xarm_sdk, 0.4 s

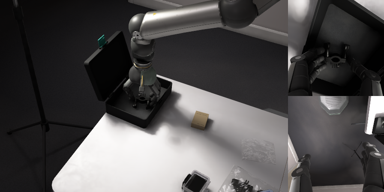R 560 8 457, 0 0 -100, 0 100 0, 126, tips 0 -75 145, 23 74 147, 0 74 147, -23 74 147. L 519 507 27, -1 -1 -100, 94 35 -1, 59, tips 0 38 145, 23 -37 147, 0 -39 147, -23 -30 146. Camera 121 1362 943, 30 -65 -69, -90 -44 3
right.set_servo_cartesian([560.1, 7.9, 456.8, -179.9, -0.1, 180.0])
right.set_gripper_position(850)
right.move_thumb(0.0, -75.3, 145.1)
right.move_index(23.0, 73.6, 146.7)
right.move_middle(0.0, 73.6, 146.7)
right.move_ring(-23.0, 73.6, 146.7)
left.set_servo_cartesian([519.0, 506.7, 26.8, -179.3, 0.5, 110.2])
left.set_gripper_position(396)
left.move_thumb(0.0, 37.8, 144.9)
left.move_index(23.0, -36.8, 146.8)
left.move_middle(0.0, -38.6, 147.1)
left.move_ring(-23.0, -30.5, 145.8)

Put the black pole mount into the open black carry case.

right.set_servo_cartesian([560.0, 7.7, 456.8, -179.9, -0.1, 180.0])
left.set_servo_cartesian([519.0, 506.8, 26.8, -179.3, 0.5, 110.2])
left.set_gripper_position(462)
left.move_thumb(0.0, 44.0, 144.9)
left.move_index(23.0, -41.8, 146.8)
left.move_middle(0.0, -42.2, 147.2)
left.move_ring(-23.0, -41.2, 146.8)
